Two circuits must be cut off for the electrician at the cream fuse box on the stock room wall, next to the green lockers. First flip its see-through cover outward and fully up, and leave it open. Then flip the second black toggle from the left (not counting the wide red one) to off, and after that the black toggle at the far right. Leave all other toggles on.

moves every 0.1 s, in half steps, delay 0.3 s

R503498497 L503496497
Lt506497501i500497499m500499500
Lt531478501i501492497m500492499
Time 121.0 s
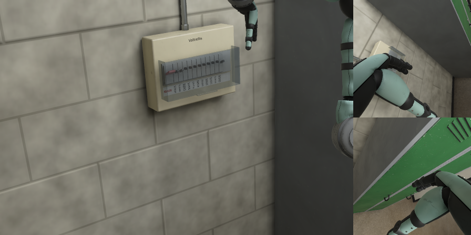C520 R655553547500600500524500597080t513490603i518589604m503590605e715535499 L541554531500600500476500403081t513510603i518411604m503411605e600531516

Lt549452489i503479488m500481496
Lt544430472i504473481m500470487
Lt512423460i504476481m500470483
Lt489442466i502485485m500483488
Lt485468479i501497497m500492493
Lt492489492i501500500
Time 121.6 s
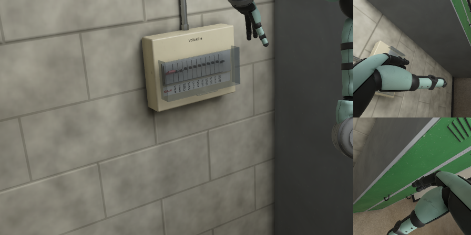C520 R655553547500600500524500597080t513490603i518589604m503590605e715535499 L541554531500600500476500403066t559472597i520394595m503393602e600531516

Lt496501503i501508507m500523514
Lt492509512i502516513m501570511
Lt484515515i501523516m501589478
Lt479515512i501517511m501569454
Lt483511505i500511506
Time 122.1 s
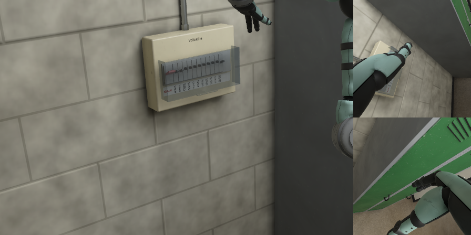C520 R655553547500600500524500597080t513490603i518589604m503590605e715535499 L541553531500600500476500403023t552416564i523383586m503378592e600531516

Lt490506502i500506502m500505479
Lt497502500m500500494
Lt500502500m500499495
L489502503506498503500t500501500
L468510514514494502500t500501500
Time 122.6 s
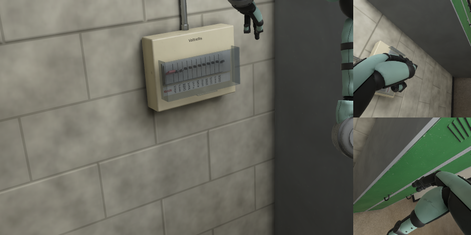C520 R655553547500600500524500597080t513490603i518589604m503590605e715535499 L541553531500600500476500403000t528433579i524407602m504467558e600531516

L445522528521492503500
L427532539527490509500
L424536548530488511500
L432538554530486514500e455538564
L443540559531488517500e469542564
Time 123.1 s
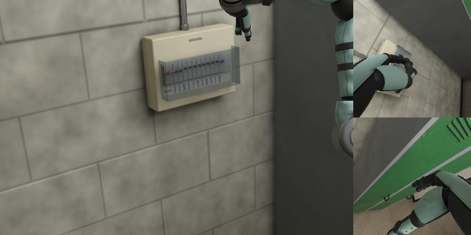C520 R656553546500600500524500597080t513490603i518589604m503590605e716535499 L534556534498600509480509402000t528434579i524408602m504466554e594533521

L458538562531490520500
L472538564528490523500
L482538565528492526500
L490540564528494526500
L496542561528496523500
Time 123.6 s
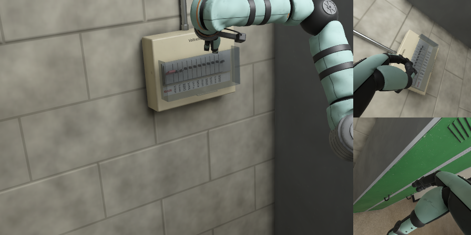C520 R655553547500600500523500597080t513490603i518589604m503590605e716535499 L515567551483592536487534407000t528434579i524408602m504466554e583544539

L500544557528498523500
L504546555528500523500
L508548553529500521500
L511550550529500521500
L512554546531502520500
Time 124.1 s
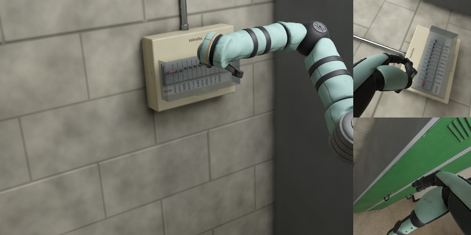C520 R655553547500600500523500597080t513490603i518589604m503590605e716535499 L511579570462573556482553417000t528434579i524408602m504466554e585561558

L511558545532502518500
L511560545532502518500
L511562542531502517500
L509564541532502515500
L509566541533502514500
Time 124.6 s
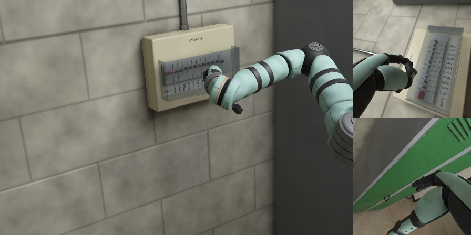C520 R655553547500600500524500597080t513490603i518589604m503590605e716535499 L513596586450543575468571438000t528434579i524408602m504466554e589580569

L509570541535502512500
L509572541535502512500
L507568536530502511500
L506558529524502509500
L505542521519502506500
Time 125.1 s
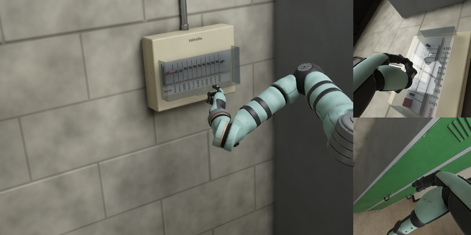C520 R655553547500600500523500597080t513490603i518589604m503590605e716535499 L515612598447513584458581460000t528434579i524408602m504466554e587593572

L504528514513500504500
L505514507506500503500
L504502501501500501500
hold
hold
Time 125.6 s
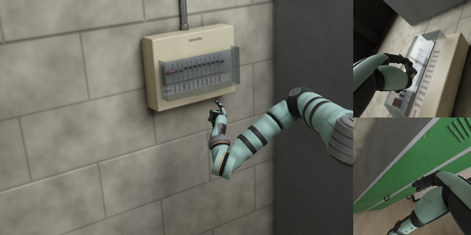C520 R655553547500600500523500597080t513490603i518589604m503590605e716535498 L516627606448490585451585479000t528434579i524408602m504466554e584610573

hold
hold
L501496496
L503494494
L503492494
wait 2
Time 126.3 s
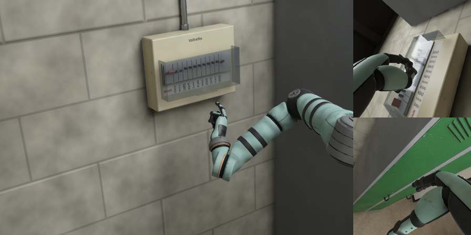C520 R655553547500600500524500597080t513490603i518589604m503590605e716535499 L516628606448490585450585480000t528434579i524408602m504466554e584610573

hold
L485500522506500503500
L470504548510502507500
L462496560510502507500
L462486563510500507500e450502487
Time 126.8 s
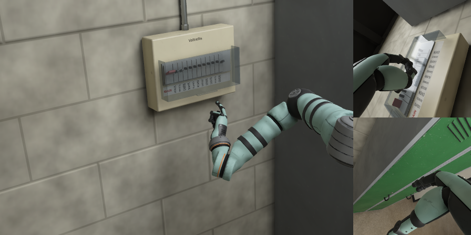C520 R655553547500600500523500597080t513490603i518589604m503590605e716535499 L516627607448489585450584480000t528434579i524408602m504466554e584610573

L467478554e466508490
L475474539e477500493
L486474525e486494495
L495470512e491486498
L503472497e497482500
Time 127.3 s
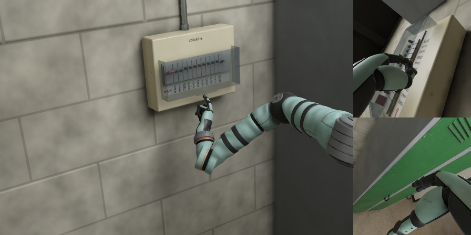C520 R655553547500600500523500597080t513490603i518589604m503590605e716535499 L505625624449479584446583488000t528434579i524408602m504466554e570611570

L509476484
L514474475
L521470468i498495499
L529466456505502494500i499491497
R512494484 L536468449504502487500i498493498
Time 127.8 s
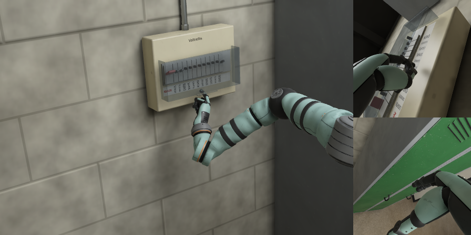C520 R654553548500600500524500597080t513490603i518589604m503590605e716535498 L505620625449481584446583486000t528434579i526416604m504466554e572607570

L539468449502504480500i498496498
L536466454502504477500i498497499
L532460462502504474500
L531452466503504473500
L530442467503502473500
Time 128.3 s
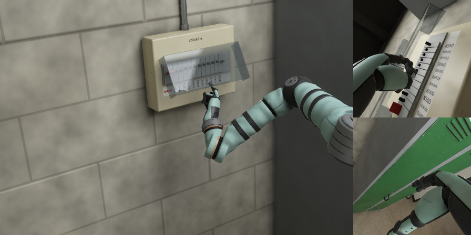C520 R656553546500600500523500597080t513490603i518589604m503590605e716535498 L513613613449485584455588489000t528434579i524408602m504466554e580600572

L528434469504502474500
L527428476504502474500
L522426485502502474500
L514426494502500474500
L509430502502500474500i501500500
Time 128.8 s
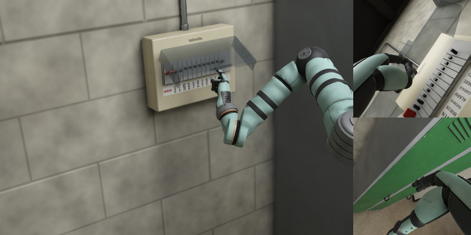C520 R655553547500600500524500597080t513490603i518589604m503590605e716535499 L520599606448496585478597491000t528434579i523407602m504466554e589579568

L505440507502500480500
L502450507502500486500
L502464507501500490500
L503474503501500493500i500498499
L504484498
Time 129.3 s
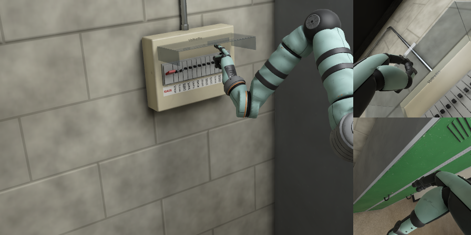C520 R655553547500600500523500597080t513490603i518589604m503590605e715535499 L523582606448507585500600492000t528434579i524408602m504466554e589551550

L503490497
Li501495498
hold
L498498496499500499500i501493497
L484514497493498496500
L466532496487498494500i500493497
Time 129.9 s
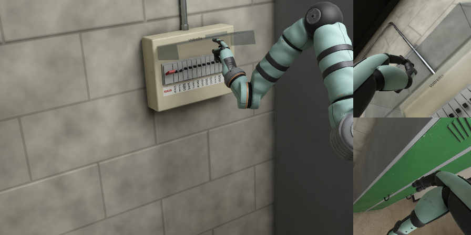C520 R655553547500600500524500597080t513490603i518589604m503590605e716535499 L523578608449509585505600493000t528434579i524412603m504466554e588546544

L446546497481500488500i500497499
L432554498478500485500i500501501
L429548503480500487500i500503502
L437540510481500488500
L453528516483500490500
